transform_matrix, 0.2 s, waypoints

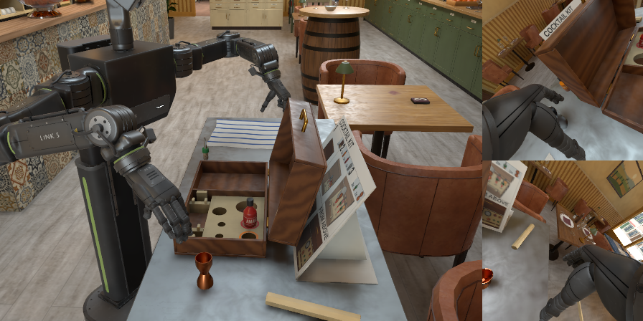R 574 -394 256, 0 0 -100, 100 0 0, 81, tips 13 -10 103, 18 89 104, 3 90 105, -11 90 102, -24 88 86. L 386 335 201, -16 -17 -97, -98 -4 17, 81, tips 12 10 103, 20 -86 105, 6 -90 106, -8 -34 55, -18 -32 50. Base. Camera 1035 -824 694, -50 74 -45, 83 56 -1
right matrix: 0.000 1.000 -0.002 0.574 1.000 0.000 0.000 -0.394 0.000 -0.002 -1.000 0.256; gripper: 0.081; thumb: 0.013 -0.010 0.103; index: 0.018 0.089 0.104; middle: 0.003 0.090 0.105; ring: -0.011 0.090 0.102; little: -0.024 0.088 0.086
left matrix: 0.072 -0.984 -0.160 0.386 -0.985 -0.045 -0.167 0.335 0.157 0.170 -0.973 0.201; gripper: 0.081; thumb: 0.012 0.010 0.103; index: 0.020 -0.086 0.105; middle: 0.006 -0.090 0.106; ring: -0.008 -0.034 0.055; little: -0.018 -0.032 0.050
base: 0.000 0.000 0.000

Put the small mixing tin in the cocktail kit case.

right matrix: 0.000 1.000 -0.002 0.574 1.000 0.000 -0.001 -0.394 -0.001 -0.002 -1.000 0.256
left matrix: 0.296 -0.953 -0.072 0.421 -0.954 -0.291 -0.076 0.377 0.051 0.091 -0.995 0.175; thumb: 0.012 0.010 0.104; index: 0.020 -0.089 0.104
